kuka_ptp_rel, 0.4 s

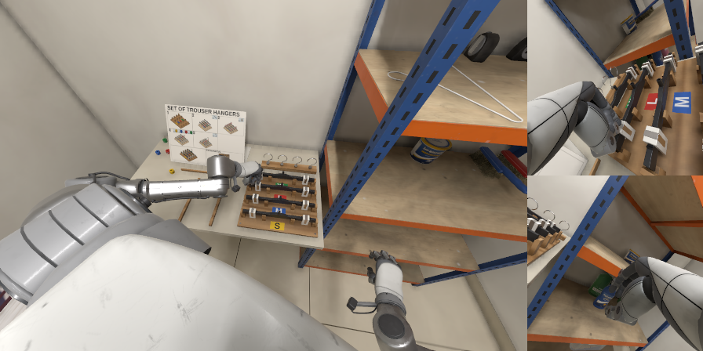R joints 42 54 -115 118 -44 -85 126, 448 -186 922, 49 5 -87, 87 7 49, 26, tips 15 30 134, 25 71 135, 6 72 136, -11 72 131. L joints -2 61 -35 120 16 -37 40, 509 334 943, 17 -6 -98, -92 34 -18, 0, tips 22 -48 87, 18 -55 135, 7 -47 80, -10 -43 71. Torso joints 899. Base. Head 33 51. Camera 119 43 1592, 53 34 -78, 55 -84 0

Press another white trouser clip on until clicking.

R: PTP_REL {A1 0.01, A2 -0.04, A3 0.02, A4 -0.09, A5 0.04, A6 0.06, A7 0.03}
R: GRIP(25.7)
L: PTP_REL {A1 -3.82, A2 -0.55, A3 1.10, A4 4.01, A5 -3.39, A6 -1.93, A7 1.12}
L: SET_index({index_x -0.2, index_y 1.0, index_z -0.7})
